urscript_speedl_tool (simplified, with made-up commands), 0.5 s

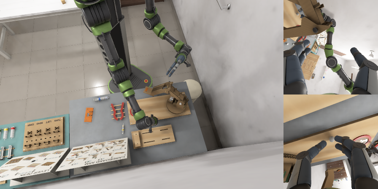R 46 1247 290, -9 93 36, -100 -10 1, 21, tips 0 -19 146, 12 18 147, -12 19 147. L 189 964 545, -58 14 -80, 13 -96 -26, 106, tips 0 62 146, 12 -61 147, -12 -61 147. Base. Camera 2096, -1 93 37, 100 1 0

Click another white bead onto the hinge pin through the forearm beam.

right: speedl(in_tool([-0.005, 0.003, 0.040, 0.00, 0.00, 0.00]), a=5)
right: rq_move(213)
right: set_thumb([0.000, 0.000, 0.000])
right: set_index([0.000, 0.000, 0.000])
right: set_middle([0.000, 0.000, 0.000])
left: speedl(in_tool([0.001, 0.000, 0.000, 0.00, 0.00, 0.00]), a=5)
left: rq_move(40)
left: set_thumb([0.000, 0.000, 0.000])
left: set_index([0.000, 0.000, 0.000])
left: set_middle([0.000, 0.000, 0.000])
set_base([0.000, 0.000, 0.000])
